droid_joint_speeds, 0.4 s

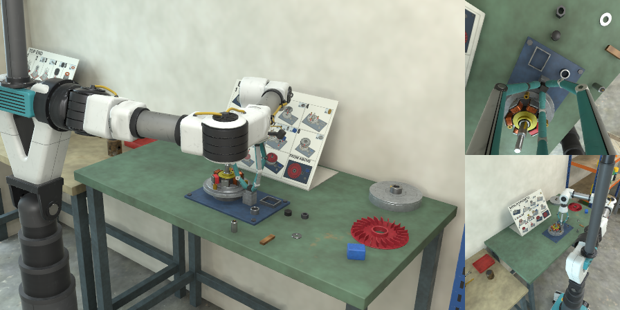R joints 76 91 -71 105 -90 91 23, 405 -473 67, 0 0 -100, -99 16 0, 16, tips 0 -12 199, 12 7 200, -14 8 200. Torso joints 314. Base. Camera -921 -1222 791, 79 49 -38, 53 -85 1

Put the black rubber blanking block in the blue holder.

[0.06, 0.00, 0.08, 0.01, 0.03, 0.13, 0.01, 0.79, 0.000, -0.025, 0.003, 0.025, 0.012, -0.001, -0.017, 0.011, -0.001, 0.000, 0.000, 0.000, 0.000]
